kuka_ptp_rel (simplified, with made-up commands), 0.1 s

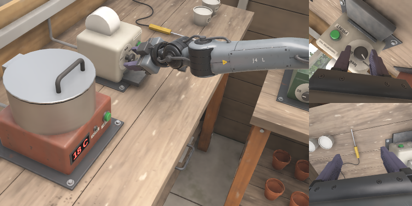R joints 92 16 -111 74 -71 7 149, 556 -109 1190, 0 0 -100, 0 100 0, 94. L joints 11 5 -4 62 -19 -15 35, 629 179 989, 79 -30 -54, 0 87 -49, 46. Torso joints 723. Camera 250 968 1584, 26 -70 -66, -91 -41 8

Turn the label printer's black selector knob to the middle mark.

; hold
